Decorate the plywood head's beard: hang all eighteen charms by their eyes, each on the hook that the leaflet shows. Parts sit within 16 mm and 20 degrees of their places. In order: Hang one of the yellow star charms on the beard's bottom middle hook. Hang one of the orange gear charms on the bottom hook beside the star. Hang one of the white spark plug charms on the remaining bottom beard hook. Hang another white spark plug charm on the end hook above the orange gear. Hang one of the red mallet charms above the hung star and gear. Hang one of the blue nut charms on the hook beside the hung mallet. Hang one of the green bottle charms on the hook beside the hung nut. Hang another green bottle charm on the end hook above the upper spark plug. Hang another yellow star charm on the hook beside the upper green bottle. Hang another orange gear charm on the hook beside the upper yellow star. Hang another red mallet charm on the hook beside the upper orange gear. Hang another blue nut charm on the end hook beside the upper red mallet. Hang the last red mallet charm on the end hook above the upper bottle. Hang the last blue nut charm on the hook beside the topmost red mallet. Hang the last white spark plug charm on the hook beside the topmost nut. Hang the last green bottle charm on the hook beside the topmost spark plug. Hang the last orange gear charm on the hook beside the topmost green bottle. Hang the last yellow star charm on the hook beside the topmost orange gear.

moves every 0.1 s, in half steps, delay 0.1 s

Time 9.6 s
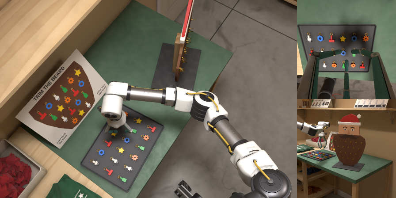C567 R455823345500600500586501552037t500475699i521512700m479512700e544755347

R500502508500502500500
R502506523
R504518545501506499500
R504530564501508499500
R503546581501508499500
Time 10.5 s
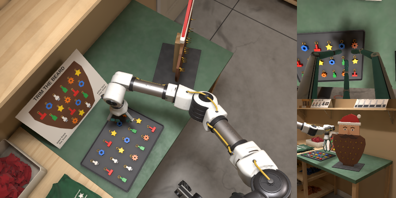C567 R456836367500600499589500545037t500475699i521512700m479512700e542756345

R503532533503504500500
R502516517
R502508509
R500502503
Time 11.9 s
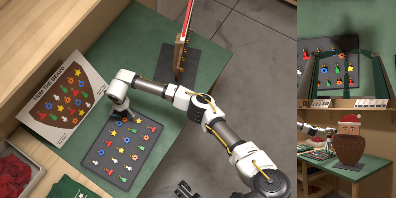C567 R456840369500600500590500544037t500475699i521512700m479512700e542757345

R503498465
R501500477
hold
hold
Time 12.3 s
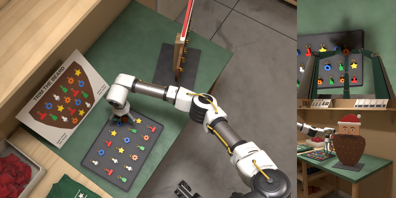C567 R457841364500600500590500544037t500475699i521512700m479512700e544758345

hold
R512494495500498500500
R523492493500494500500
R544490492499488501500
R561490490499484501500
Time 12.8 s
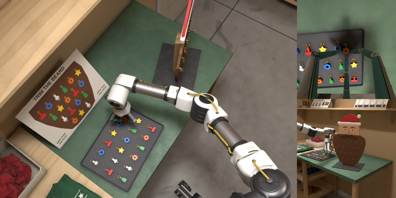C567 R459840364500600500589500545037t500475699i521512700m479512700e548759347

R568494489499482501500
R566500489500482500500
R553504490499486499500e551514508
R536504492
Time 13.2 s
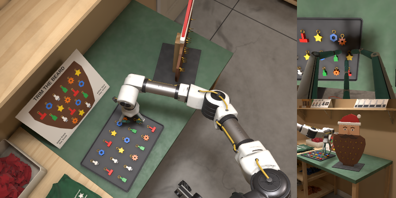C567 R471840362499600500583501555037t500475699i521512700m479512700e560760350

R520502495499496499500
hold
R503498497500498500500
hold
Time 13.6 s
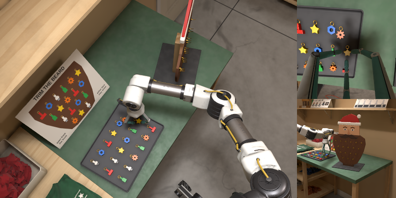C567 R474841362500600499582501557037t500475699i521512700m479512700e562761350

hold
R501504499
R501510501501500499500
R501520501
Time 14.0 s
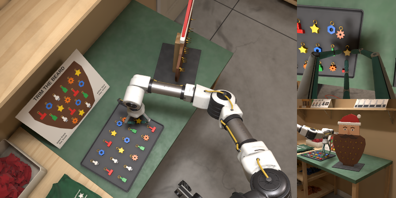C567 R474841362500600499582501557037t500475699i521512700m479512700e562761350

R501526501
R500528500
R499524499t500503500i498498500m502499500
R499518499501502501500t500505500i496497500m504497500
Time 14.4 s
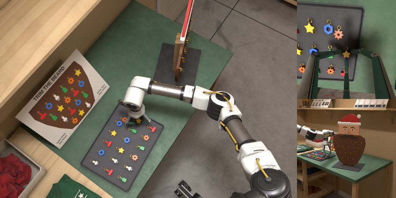C567 R474846363500600500582500557036t500475699i521512700m479512700e561763349

R500514497t500505500i496498500m504497500
Rt500505500i495498500m504497500
Rt500505500i496498500m504498500
Rt500505500i496498500m504498500
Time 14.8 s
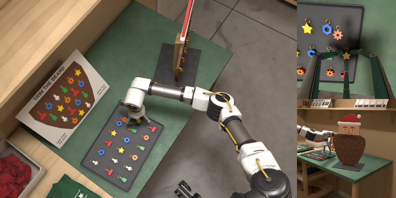C567 R474847363500600500583500556026t500481700i517510700m482510699e562763349

Rt500502499i497499499m503499499
Rt500505498i492495497m509495497
Rt500509496i487493495m514492495
Rt500510496i487492495m515491495
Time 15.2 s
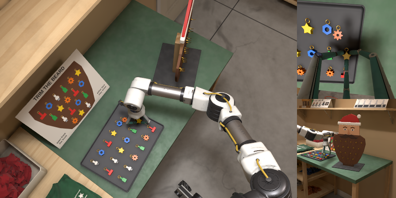C567 R474848363500600500583500556023t500483698i515508699m483510699e562763349

Rt500509497i487493496m514492496
hold
Ri487494496
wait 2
R500496497
R500490497
R500480497
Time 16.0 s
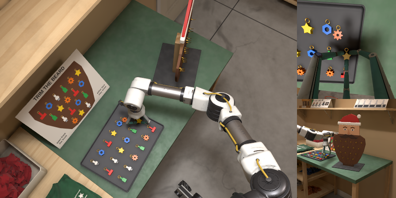C567 R474847363500600500583500556023t500484698i515508699m483510699e562763349

R500468494i487495496m515491495
R501460486497500506500t500505499i491497498m511493497
R500458473492498510500
R501456453485498519500
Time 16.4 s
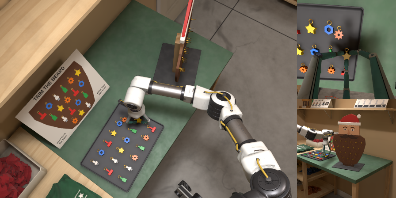C567 R474842361497600498582503557023t500483699i515509699m482510699e564762350

R502458431477496529500i491497497m511494496
R509464408470492538500t500507498i490496496m513493495
R516472393467488547500t500508498i488495496m514492495
R531482388466486552500t500509498i487495496m515492495
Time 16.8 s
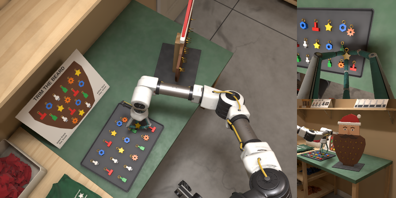C567 R473836349481597485578524557023t500483699i515509699m483509699e578766350

R545490392466488555500
R561496409471492554500
R575498434472498550500
R592498470477506543500
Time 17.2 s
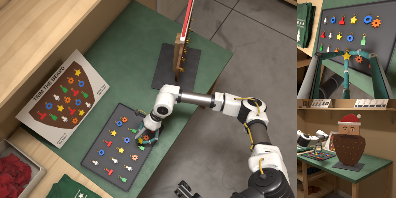C567 R481834330451580465560560553023t500484699i515509699m483510699e605773343

R605496502481514536500
R612496534487518528500
R613498556492520521500
R607498573497520514500
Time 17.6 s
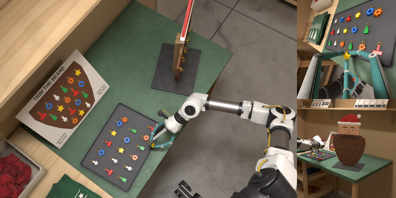C567 R497832332436567463552574543023t500484699i515509699m483510699e630768334

R602500583501518510500
R596498588504516507500
R592498592505512506500
R589496598508510506500
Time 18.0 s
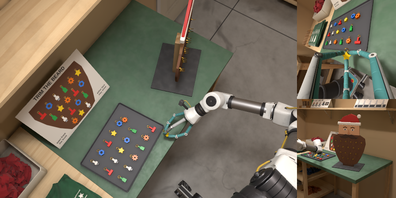C567 R514832347428563470551577538023t500484699i515509699m483510699e643759330

R586494598511508509500
R585492599514506509500
R585490599515504511500
R583488600518504514500
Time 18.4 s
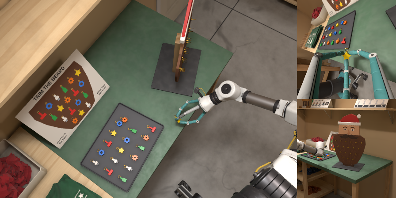C567 R529832365424561477549577541023t500484699i515509699m483510699e648755327

R583486600519504515500
R580482600522504515500
R579478601525504515500
R573472604529506514500
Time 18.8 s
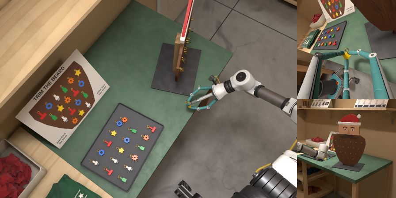C567 R542829384418556485543576548023t500484699i515509699m483510699e649757324

R564470606533508513500
R554466607538510512500
R544462611539510510500
R533460613541512509500
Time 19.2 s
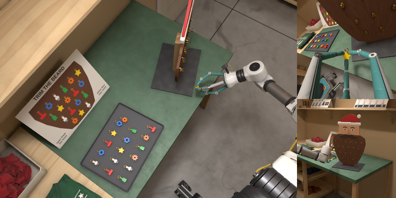C567 R553824404414550499540569561023t500484699i515509699m483510699e647761324

R526458612542514508500
R516460601541516506500
R511464587537514505500
R507474564528512504500
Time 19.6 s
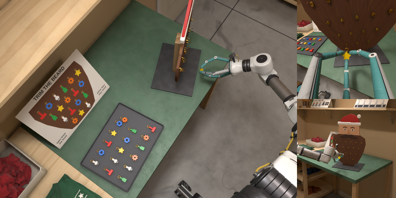C567 R557817425412544517542554573023t500484699i515509699m483510699e642765326

R505480544521510502500
R503488524513506502500
R502490511507504502500
Ri488496496m516492494
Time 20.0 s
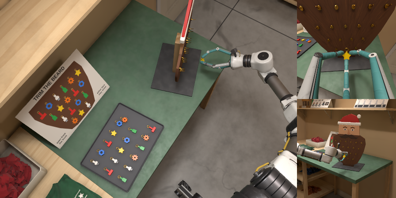C567 R558814434412540527544546577023t500484699i515509699m483510699e640768326

hold
hold
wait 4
R499494493
hold
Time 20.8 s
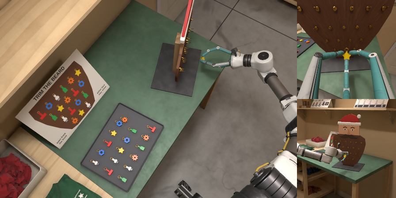C567 R558814434412540527545546577023t500484699i515509699m483510699e640768326

hold
R500496497
hold
hold
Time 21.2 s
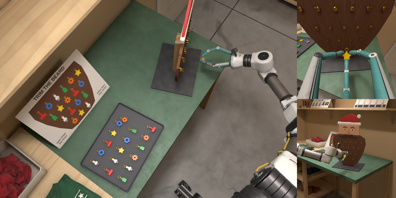C567 R558814434412540527545546577023t500484699i515509699m483510699e640768326

R494506497
R489520497
R476540497
R466558501
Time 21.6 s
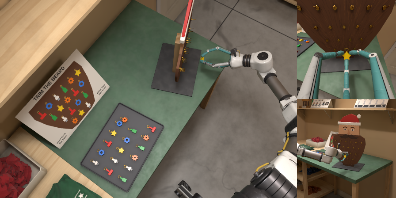C567 R556817434412540527545546577023t500484699i515509699m483510699e637770327

R457564504
R455564504
R459548502501500499500
R469528501
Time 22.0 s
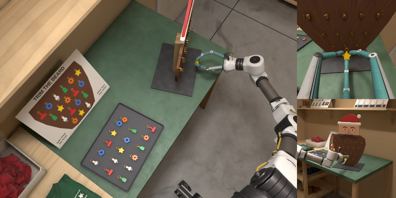C567 R549828435412539527544546577023t500484699i515509699m483510699e628776329

R479512500
hold
R494500497
hold
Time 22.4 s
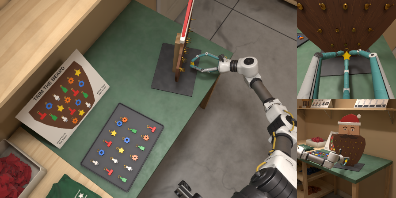C567 R546830436412540527545546577023t500484699i515509699m483510699e625777329

Rt499507498i488497497m516491494
hold
hold
R496496496
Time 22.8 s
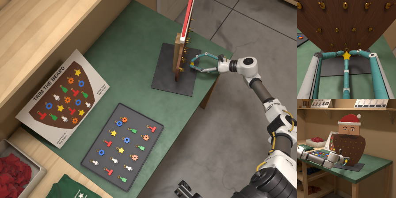C567 R546830436412540527545546577023t500484699i515509699m483510699e625777330

R492496497
R485496498
R479496500
R477498502
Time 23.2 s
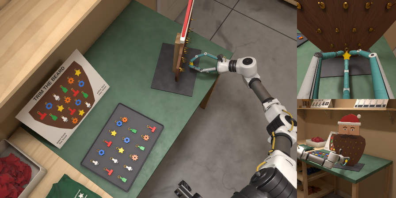C567 R545831436412540527545546577023t500484699i515509699m483510699e624778330

R477500502
R479504500
R479504500
R480504499
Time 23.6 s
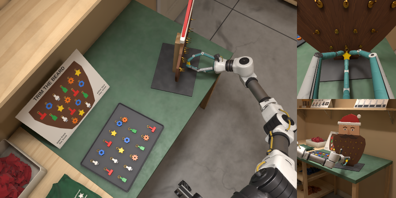C567 R540832437412540527545546577023t500484699i515509699m483510699e621778331

R483502499
R487500498
R492498500t499505498i491497497m512493495
R494500497t500502499i497499499m504498498
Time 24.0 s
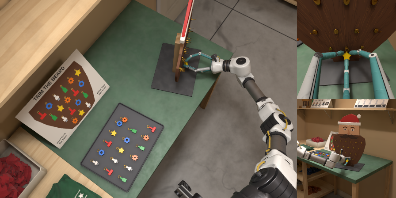C567 R538832438412540527545546577023t500484699i515509699m483510699e619779332

Rt500499500i501500500m499500500
Rt500499500i501501500m499501500
Rt500498500i502501500m499501500
Rt500497500i502501500m499501500
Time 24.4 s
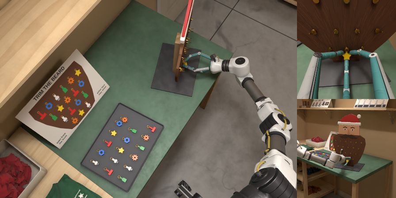C567 R538833438412540527545546577027t500482699i516510699m481511699e619779332

Rt500494500i504503500m496502500
Ri504502500
Rt500496500m498501500
Rt500498501m501500500
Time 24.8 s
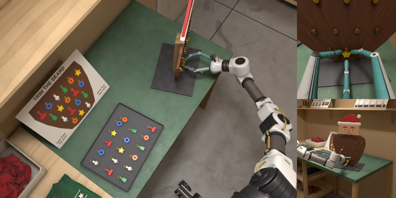C567 R537833438412540527545546577037t500476699i521513699m477513699e619779332

Ri501500500
hold
R502496496
R507492493
R516488491
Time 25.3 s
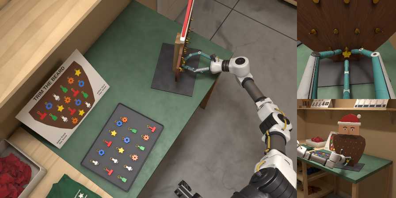C567 R538833438412540527545546577038t500475700i522513699m478513699e619779332

R526484487
R533480483
R539478475496496496500
R539478462492492491500
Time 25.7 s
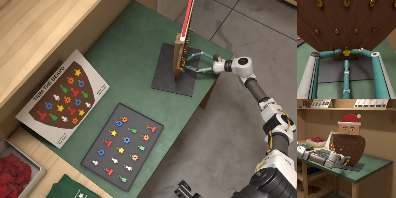C567 R543831435413540527545546577038t500475700i522513699m478513699e625777330

R535478444485486481500
R526484425480482472500
R516488407476478462500
R506494394472476455500
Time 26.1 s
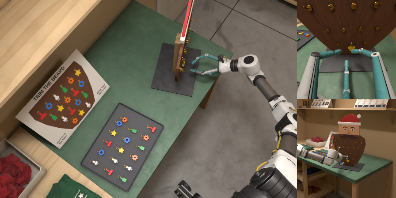C567 R548829424418555514545547576038t500475700i522513699m478513699e636767330

R497498387474476451500
R493500382478480452500
R487500382484482455500
R479498381486484458500
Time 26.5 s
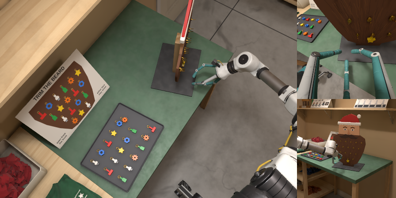C567 R549831406433575498548545576038t500475700i522513699m478513699e643750334

R469498382490486463500
R456498383494488467500
R446498381497488473500
R436496382498490477500
